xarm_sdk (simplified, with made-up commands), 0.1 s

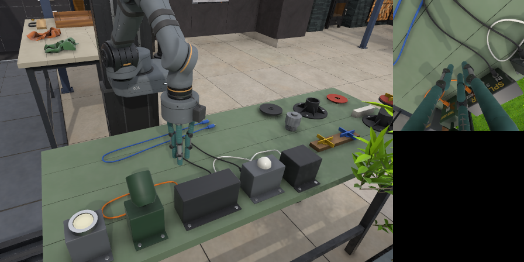R 555 -5 892, 2 0 -100, -3 100 0, 27. Base. Camera 1127 -250 1391, -74 38 -55, 44 90 4
arm.set_servo_cartesian([554.8, -4.9, 892.0, 179.8, 1.4, -178.0])
arm.set_gripper_position(179)
base.move(0.0, 0.0, 0.0)

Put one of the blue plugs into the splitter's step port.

arm.set_servo_cartesian([512.7, 46.7, 891.0, 179.7, 0.9, -158.5])
base.move(0.0, -0.1, 0.0)
